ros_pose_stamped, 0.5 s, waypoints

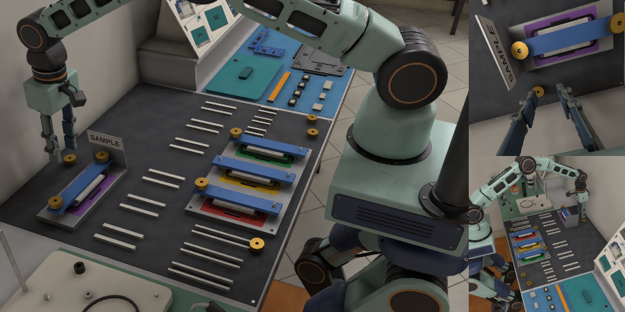R 697 123 847, 11 1 -99, -1 100 1, 41. Base. Camera 22 748 1477, 30 -73 -62, -92 -38 0
pose: {position: {x: 0.6969, y: 0.1232, z: 0.8469}, orientation: {x: -0.007, y: 0.999, z: 0.004, w: 0.054}}
gripper: {position: 0.0413}
base: {forward: 0.0000, left: 0.0000, turn_left: 0.000}

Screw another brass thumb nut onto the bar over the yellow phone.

pose: {position: {x: 0.7002, y: 0.1049, z: 0.8330}, orientation: {x: -0.010, y: 0.998, z: 0.006, w: 0.060}}
gripper: {position: 0.0418}
base: {forward: 0.0002, left: 0.0000, turn_left: 0.000}
